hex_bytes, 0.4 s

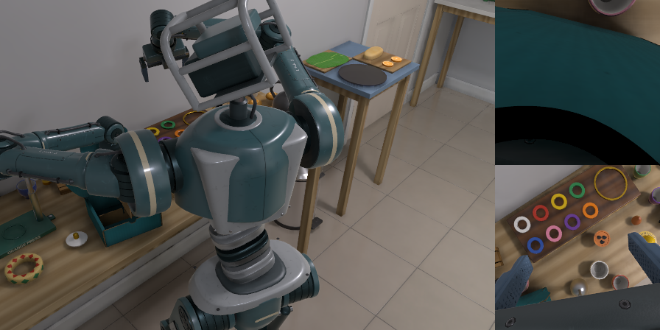R -224 605 1277, -9 86 50, 91 -13 40, 110. L -347 877 1045, -1 100 -1, 84 1 54, 2. Base. Camera 980, 2 59 80, 100 -4 0

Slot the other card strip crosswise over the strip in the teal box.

8008008008008008000008058048EB800800800FFA800800800
